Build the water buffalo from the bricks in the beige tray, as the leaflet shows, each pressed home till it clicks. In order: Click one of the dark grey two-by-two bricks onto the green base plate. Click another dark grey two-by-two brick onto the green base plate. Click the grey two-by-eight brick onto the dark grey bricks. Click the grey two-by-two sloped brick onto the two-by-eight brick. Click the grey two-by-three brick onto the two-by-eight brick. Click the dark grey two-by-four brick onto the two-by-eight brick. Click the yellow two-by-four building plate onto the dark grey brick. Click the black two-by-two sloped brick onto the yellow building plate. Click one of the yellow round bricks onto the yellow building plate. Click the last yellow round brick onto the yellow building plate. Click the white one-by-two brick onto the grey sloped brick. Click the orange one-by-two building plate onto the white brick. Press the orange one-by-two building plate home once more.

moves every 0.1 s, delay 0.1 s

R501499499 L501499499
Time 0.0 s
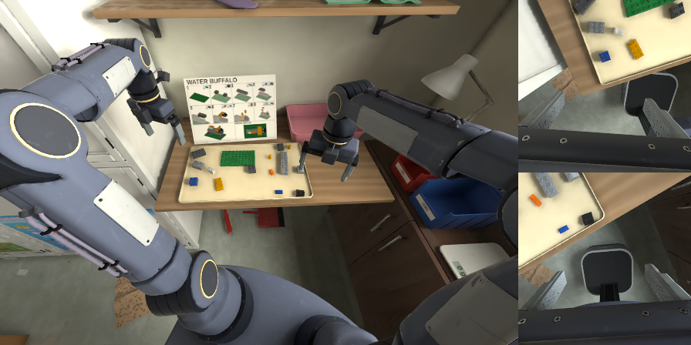C551 R544613339500600500593500462110e569539266 L426603367500600500593500462110e432537289

hold
L502499499 B501500502
R500500498 L504499499500501500500 B501500503
L505499499 B502501505
L507499499500502500500 B502501507
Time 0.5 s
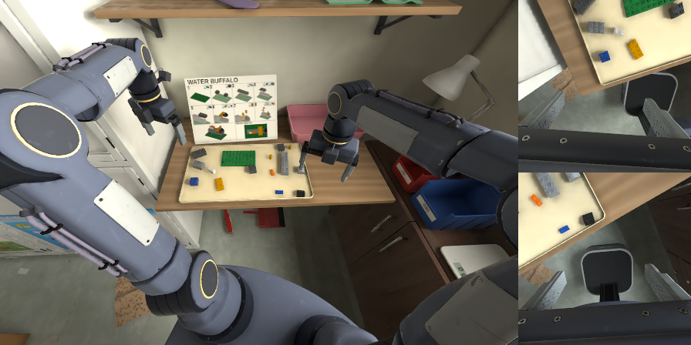C551 R544613339500600500593500462110e569539266 L427603367500600500592500462110e432537289

L508499500 B503501509
L509499500500502500500 B503501510
L511499500500502500500 B504501511
L512499500500503500500 B505501513
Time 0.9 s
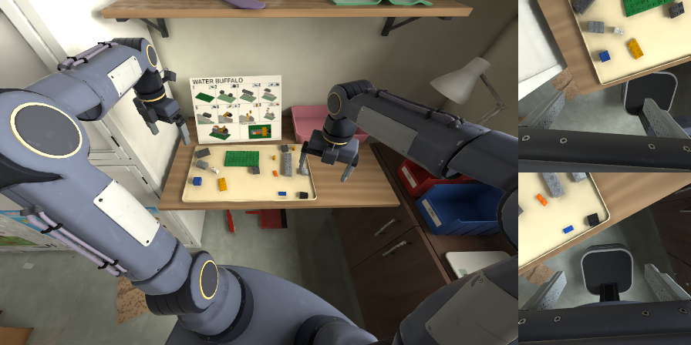C551 R544613339500600500593500462110e569539266 L431603367500600500591500459110e432537289

L513499500501503500500 B506501514
L514499501501503500500 B506502516
L515499500500503500500 B506502517
L516499500500504500500 B506502519
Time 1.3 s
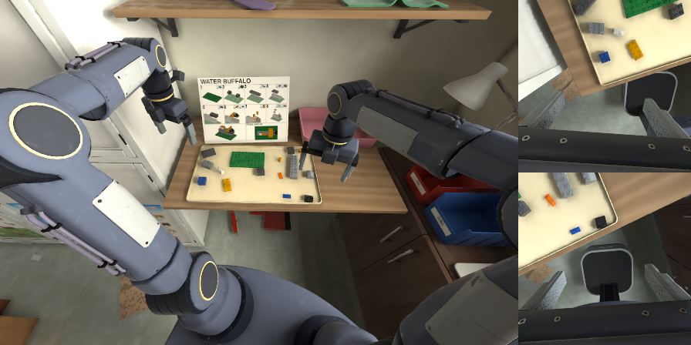C551 R543613339500600500593500462110e569539265 L436603368500600500590500455110e433537290

L517499500500504500500 B507502519
L519499500500504500500 B507502520
L520499499500504500500 B508502522
L520499499500505500500 B508502523
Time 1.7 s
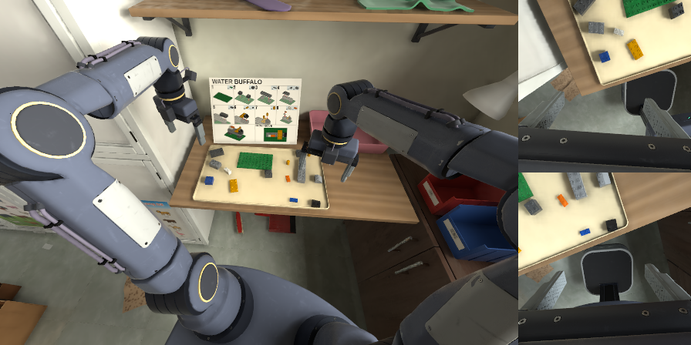C551 R544613339500600500593500462110e569539265 L443603368500600500587500450110e434537291

L521499499500505500500 B508503524
L522500499500505500500 B508503524
L522499498500505500500 B509503524
L522499498500505500500 B509502524
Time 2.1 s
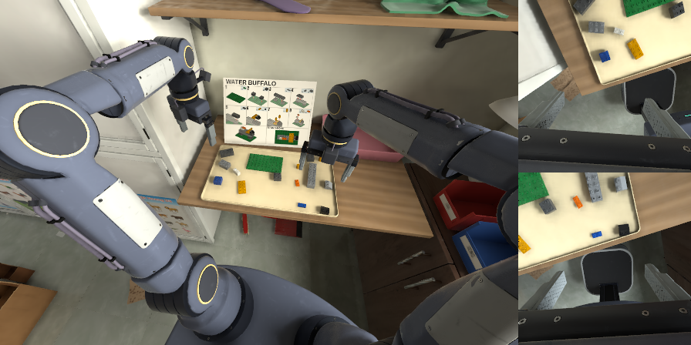C551 R544613339500600500593500462110e569539265 L452603368500600500583500444110e435537292

L522499497500505500500 B509502525
L523499496500505500500 B509502526
L522499497500505500500 B509503526
L523499496500505499500 B509503526
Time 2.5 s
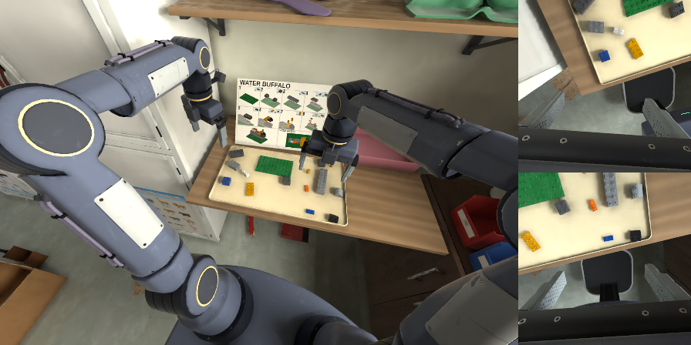C551 R543613339500600500593500462110e569539265 L461603368499600500579500438110e436537294

L522499496500505499500 B509503525
L522499495501505500500 B509503525
L521499495501505500500 B509503525
L522499495500505500500 B509502525
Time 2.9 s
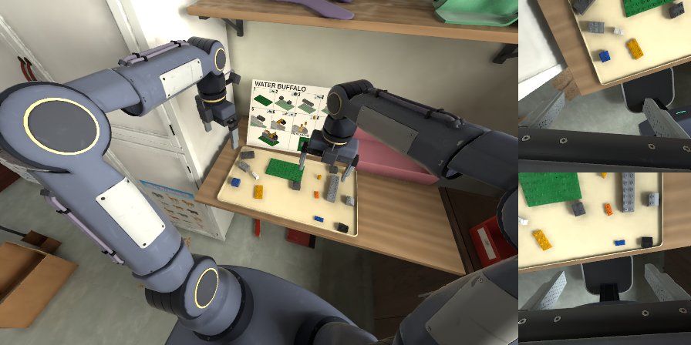C551 R543613339500600500593500462110e569539265 L470603366500600500574500433110e437537295

L520500495500505500500 B508502524
L520499494500505500500 B508502523
L519499493500504500500 B508503522
L518499494500504500500 B508502521
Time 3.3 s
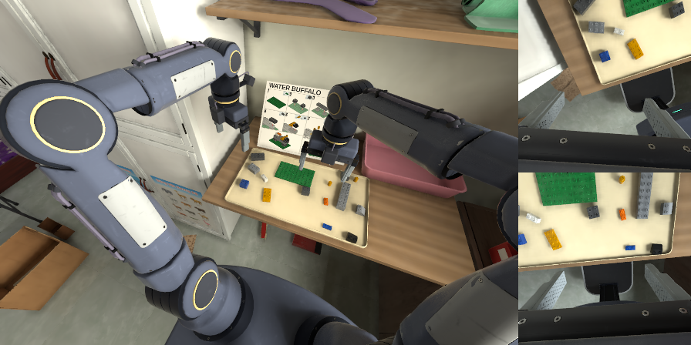C551 R544613339500600500593500462110e569539265 L479603364500600500569500428110e439537297

L517500494500504500500 B507502521
L517499494500504500500 B507502520
L516499494500504500500 B507502519
L514499495500503500500 B506502517
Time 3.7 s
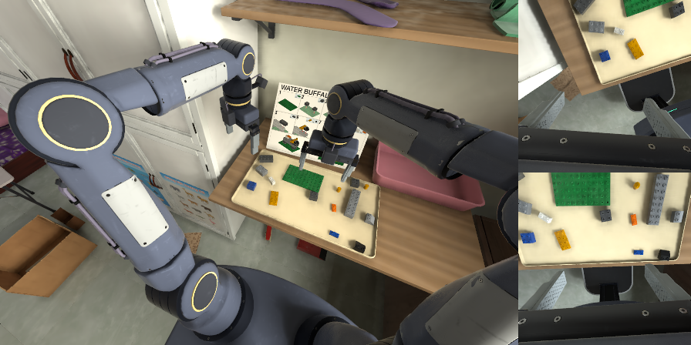C551 R543613339500600500593500462110e569539265 L486603362500600500565500424110e440537299

L514499494500503500500 B505502516
L512499494500503499500 B505502515
L510500495500503499500 B505501513
L510500496500502500500 B504501511
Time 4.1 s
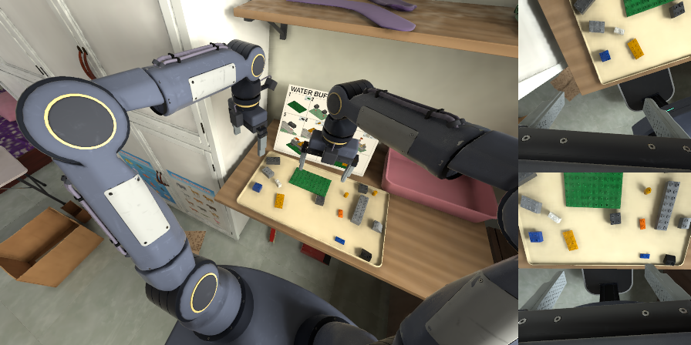C551 R543613339500600500593500462110e569539265 L491603360500600500561500421110e442538300

L509499496500502500500 B504501510
L507499496 B503501508
R500499499 L505499496500501500500 B503500507
L504499497500501500500 B502500505
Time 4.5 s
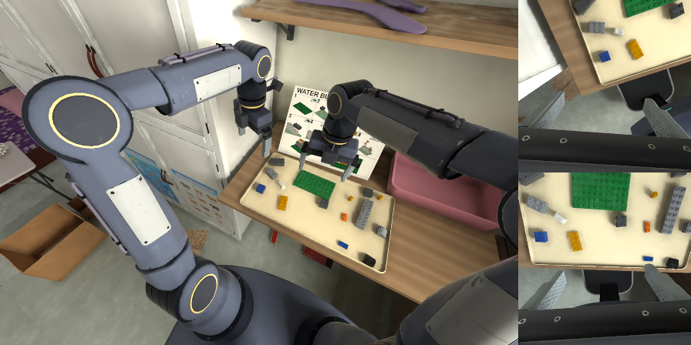C551 R543613339500600500593500462110e569539266 L494603359500600500559500420110e442538300

L503499498 B501500504
hold
L500499498
hold
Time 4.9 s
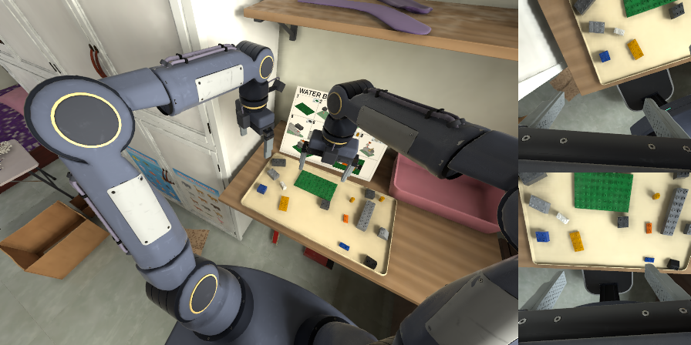C551 R544613339500600500593500462110e569539266 L495603359500600500559500419110e443538301

hold
R504510500500500500460 L498511501500486500460
R509522502501500500460 L495524504500471500460
R515537504500500500460 L493535506500459500460
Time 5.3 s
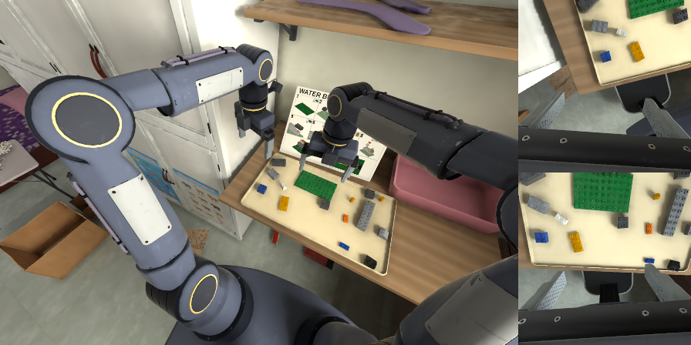C551 R545616339500600500593500462110e569540266 L495606359500600500569500428110e443538301

R519547506 L492539507500453500500
R522555507500501500500 L492542507500450500460
R522555507 L492542507500449500465
R522554506 L492541507501450501500
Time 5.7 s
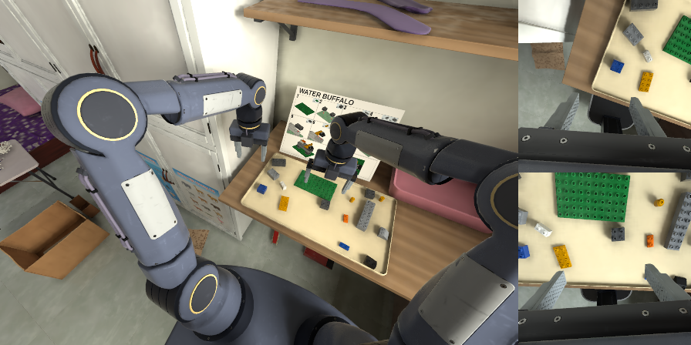C551 R552636342500600499592500462110e572543272 L491623363500600499599499487070e445539304

R521552505 L492541507501451501500
R517542504501500500460 L492537506501457500500
R512532503501500500460 L493533505500466499500
R507520502501500500471 L495524503500480500500
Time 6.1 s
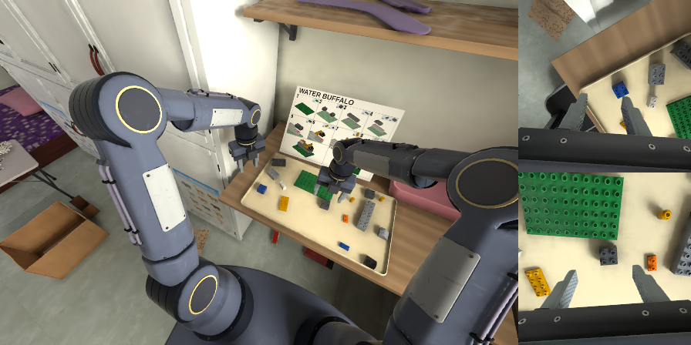C551 R560656344500600500592500461069e574550281 L488639366500600500586500550047e449541309

R504513501 L497516502
R502505499 L499506500
hold
hold
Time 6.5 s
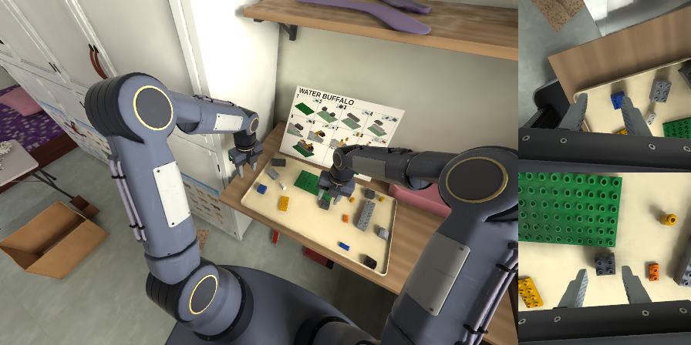C551 R562661345500600500592500462047e575553284 L487646367500600500580500560047e451543313

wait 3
L500498498
hold
R500498499
hold
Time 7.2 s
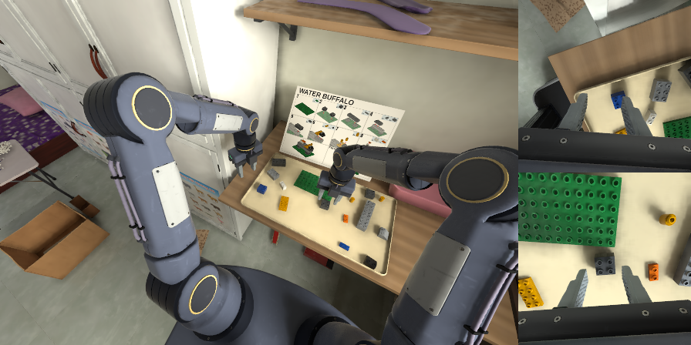C551 R562661345500600500592500461047e575553284 L487645367500600500580500560047e451542313

R500499499
hold
R501505499500500500497
R501515499
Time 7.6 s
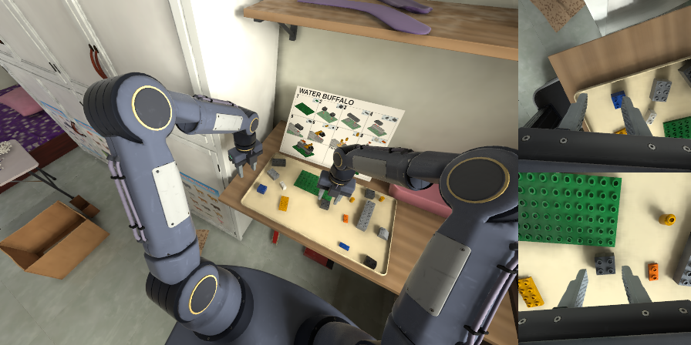C551 R562661345500600500592500461047e575553284 L487645367500600500580500560047e451542313

R501520499
R500518499
R500512499500500500497
R500508499
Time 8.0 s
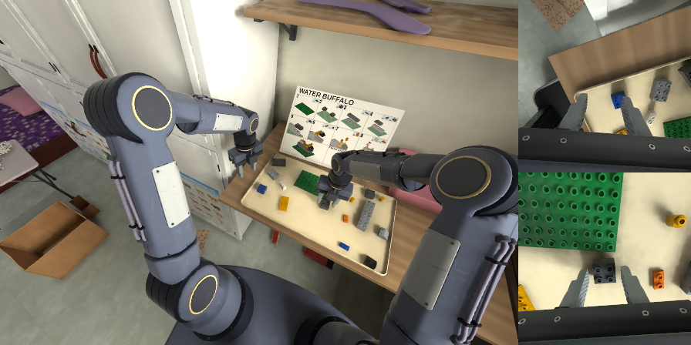C551 R562667345500600500592500461044e575556287 L487645367500600500580500560047e451542312

R500504499500500500497
hold
hold
R500499499501500500497
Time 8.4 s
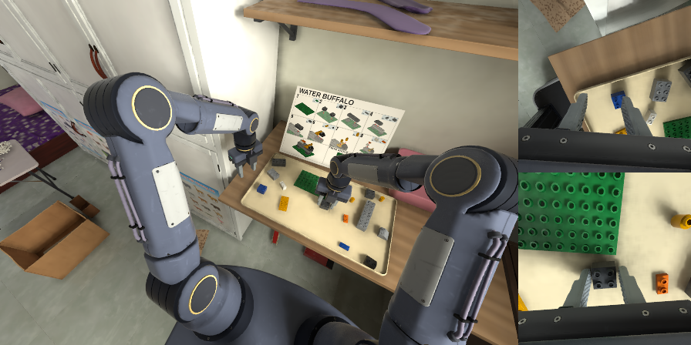C551 R562670345500600500592500461038e575557289 L487645367500600500580500560047e451542312

hold
R500499499500500500497
hold
R500500499500500500497
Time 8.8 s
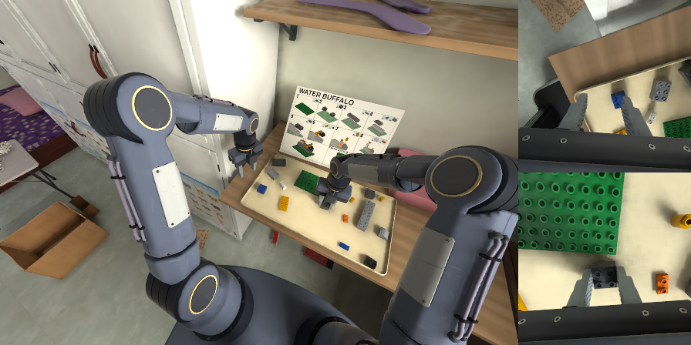C551 R562670345500600500592500461032e575557289 L487645367500600500580500560047e451542313

hold
hold
hold
R498488503500500500490
R495478509500501500490
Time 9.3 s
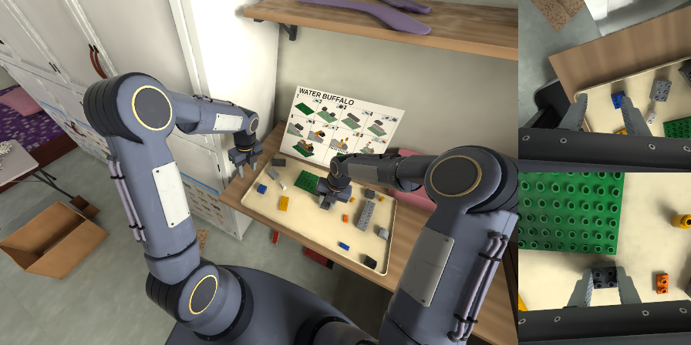C551 R562670345500600500592500461031e575557289 L487645367500600500580500560047e451542313

R486478528500504500490
R478486545500507500500
R473494555500508500500
R474499553501508500500
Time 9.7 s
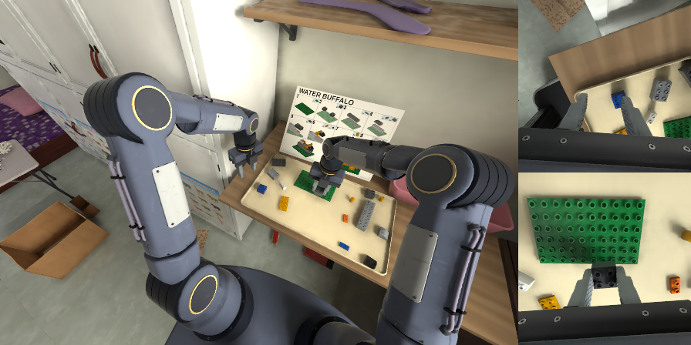C551 R556662359500600499589500455031e571559292 L487645367500600500580500560047e451542313

R479503542501507500500
R485505530501505500500
R492507516
R497508506
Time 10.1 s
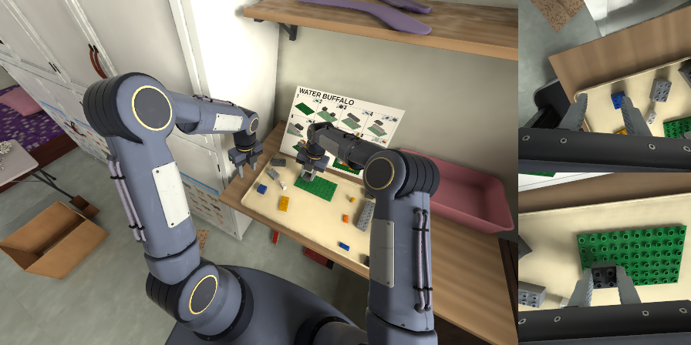C551 R548664375500600500585500448031e562572303 L487645367500600500580500560047e451542312

R501506500
hold
hold
hold
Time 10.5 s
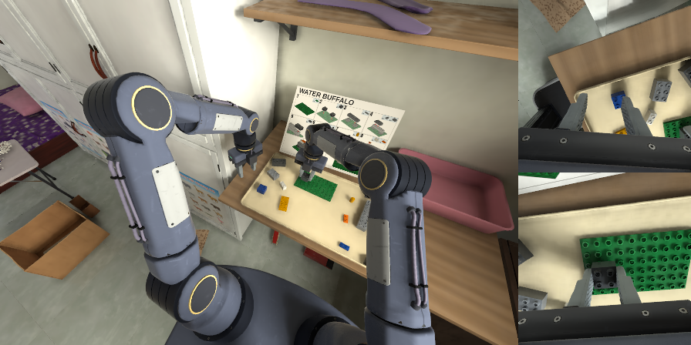C551 R548666376500600500585500448031e561575305 L487645367500600500580500560047e451542312

R501500499
R501501499
R501502499
R500502499
R500502499
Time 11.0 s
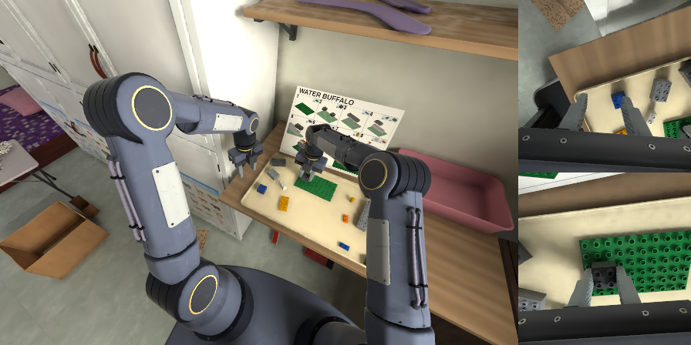C551 R548667376500600500585500448031e561575305 L487645367500600500580500560047e451542312

R500502499
R501504499
R500507499
R500509499
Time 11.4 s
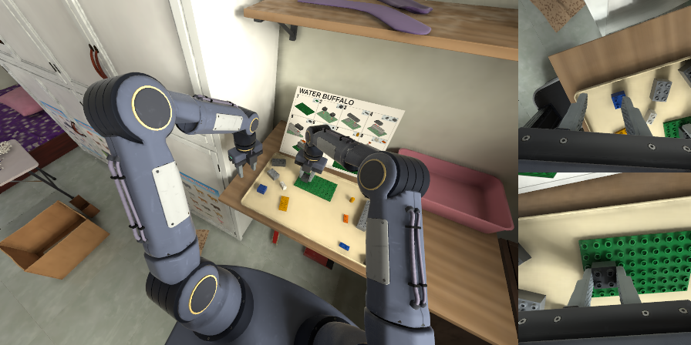C551 R548668376500600500585500448031e561576306 L487645367500600500580500560047e451542313

R500509499
R500508499
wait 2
R500504499
R500500499500500500510
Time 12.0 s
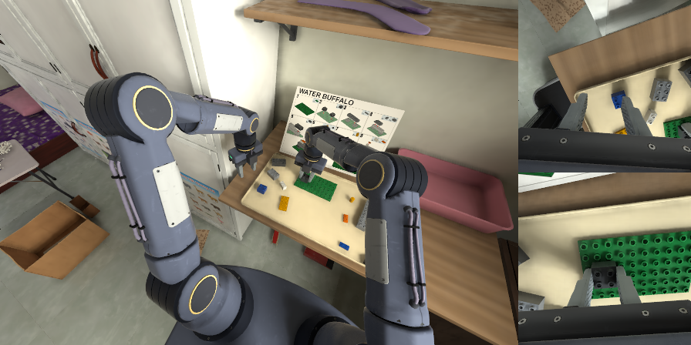C551 R548668376500600500585500448031e561577306 L487645367500600500580500560047e451543313

hold
hold
hold
hold
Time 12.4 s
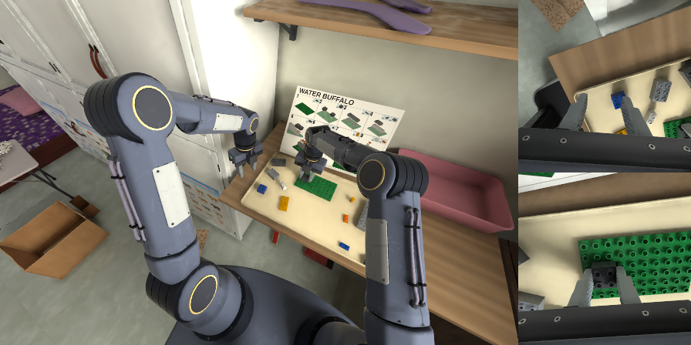C551 R548668376500600500585500448031e561576306 L487645367500600500580500560047e451542313

hold
hold
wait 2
R503487498
R510476496
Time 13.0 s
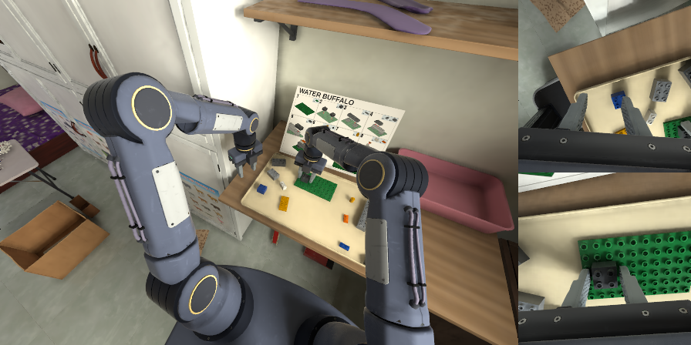C551 R548668376500600500585500448041e561576306 L487645367500600500580500560047e451542312

R529476490500498500500
R548485484500496500497e533485485
R561492481500495500500
R563497480500495500500
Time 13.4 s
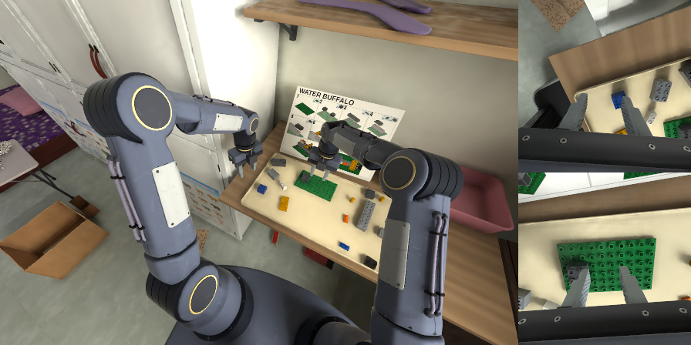C551 R562660371500600500587500451040e568570301 L487645367500600500580500560047e451542312

R563499480500495500500
R563499480500495500500
R563499480500495500500
R560500480500496500500
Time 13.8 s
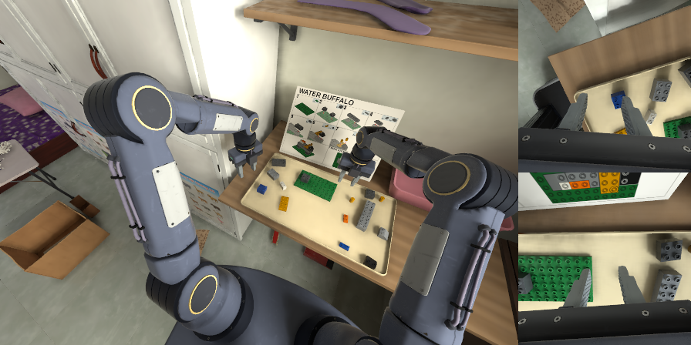C551 R588660363500600500590500457038e583567293 L487645367500600500580500560047e451542312

R552500483500497500500
R538500487500498500500
R524501492500498499500
R514502495
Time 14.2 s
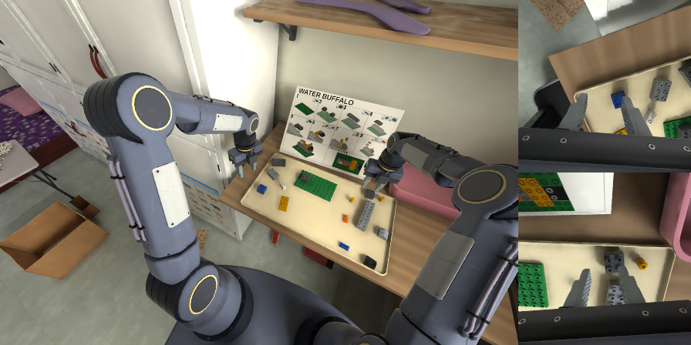C551 R607660357499600500592501461038e593567288 L487645367500600500580500560047e451542313

hold
hold
R500500499
hold
hold
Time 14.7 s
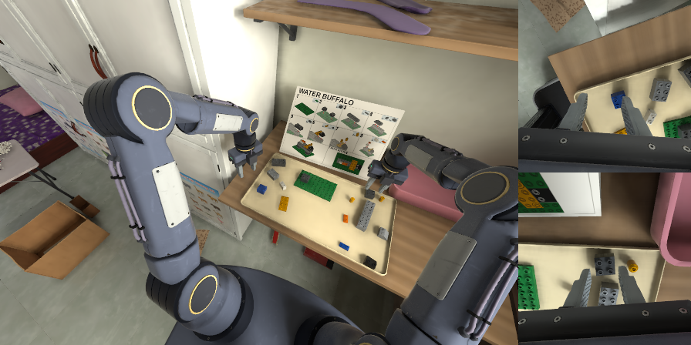C551 R610661356500600500592500462038e594568287 L487645367500600500580500560047e451542312

R499499499
hold
R498499499
hold
hold
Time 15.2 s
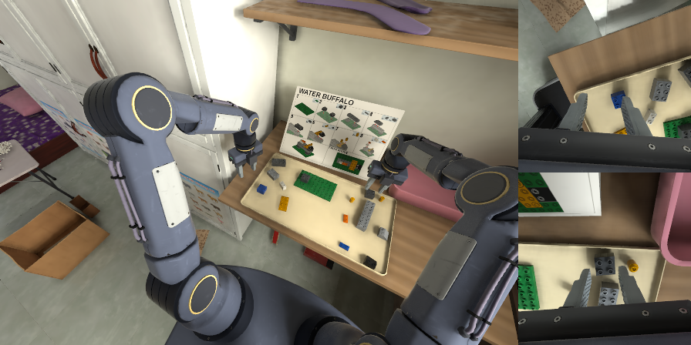C551 R609661356500600500592500462038e594567287 L487645367500600500580500560047e451542312

R500499499
hold
R500504499
R501513499
R501519499
R500518499
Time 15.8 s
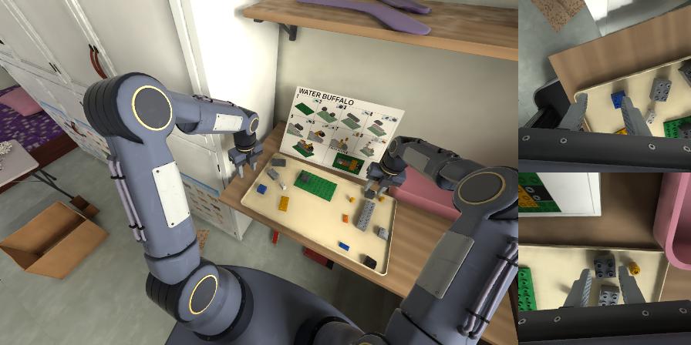C551 R610665356500600500592500462038e595569288 L487645367500600500580500560047e451542313

R499513499
R500507499
R500503499
hold
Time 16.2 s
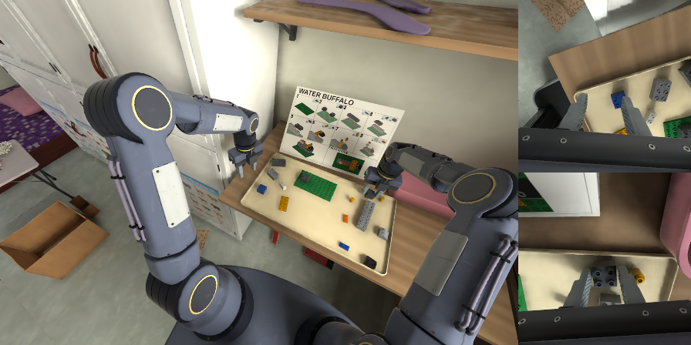C551 R610670356500600500592500462038e595571289 L487645367500600500580500560047e451542312

hold
R500499499500500500497
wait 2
R499500499
R499500499500500500497
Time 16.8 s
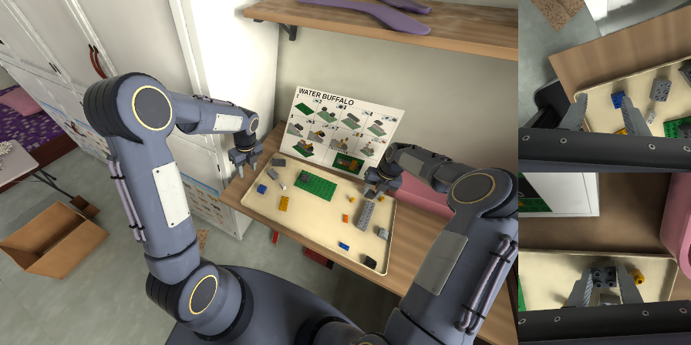C551 R610670356500600500592500462035e595572289 L487645367500600500580500560047e451542312

hold
R500499499500500500497
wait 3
R497489500500500500490
R491479501500501500490
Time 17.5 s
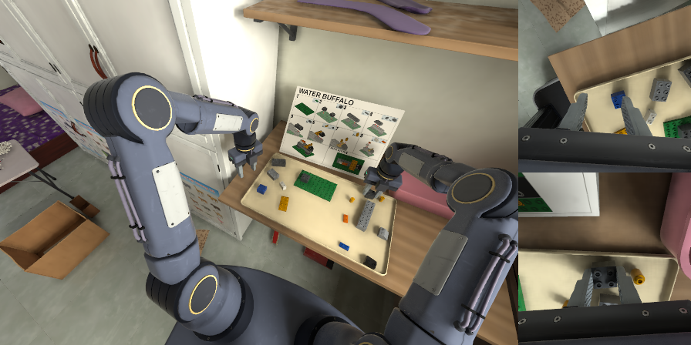C551 R610670356500600500592500462031e595572289 L487645367500600500580500560047e451542312

R473478504500503500490
R455485506500505500500
R443492508500506500500
R442496508500506500500
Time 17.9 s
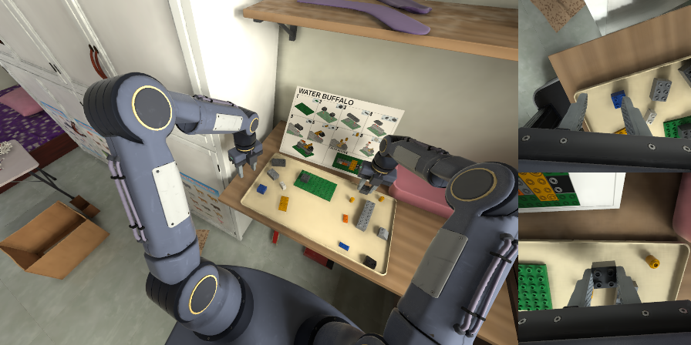C551 R599663358500600500591500458031e590567289 L487645367500600500580500560047e451542313

R442499508500506500500
R445500508500506500500
R457503506500505501500e482503510
R472506503e490505507
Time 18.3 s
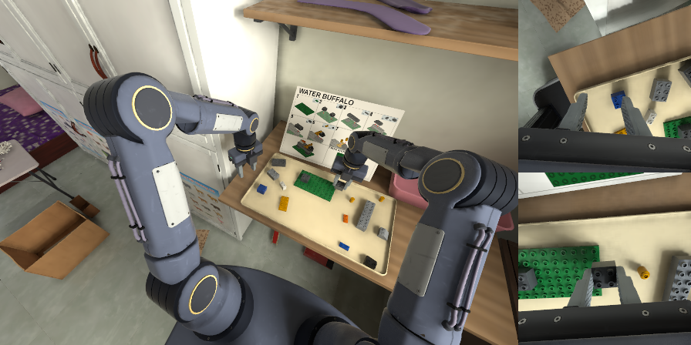C551 R576662362500600500587499450031e578564294 L487645367500600500580500560047e451542312

R486509501e495506506
R495508500e498505504
R499504499501501500500e500503502
hold
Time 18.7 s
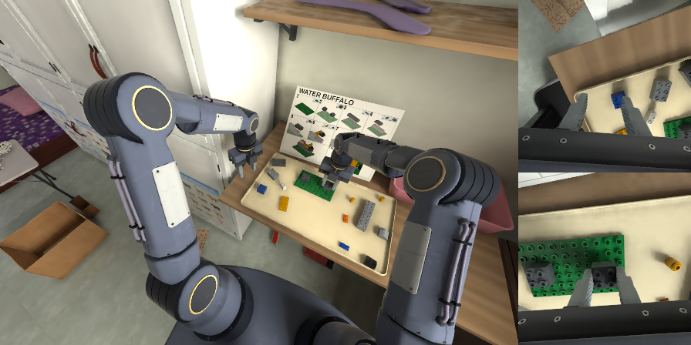C551 R568665363500600500586500448031e575566296 L487645367500600500580500560047e451542312

R500499499500500500500
hold
hold
hold
